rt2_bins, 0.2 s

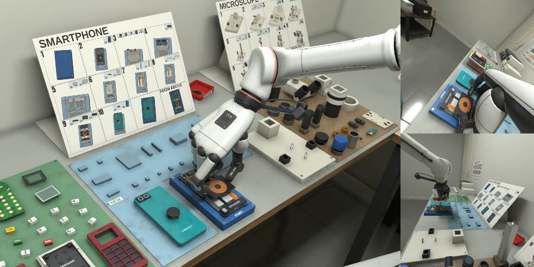R 401 366 49, -1 -1 -100, -35 94 -1, 34, tips 22 28 162, 22 104 163, 9 63 91, -14 60 82, -31 58 74. Base. Camera -299 764 740, 74 -36 -57, -36 -93 11

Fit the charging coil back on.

0 128 128 128 128 128 128 220 128 128 128 128 128 128 128 128 128 128 128 128 128 128 128 128 128 128
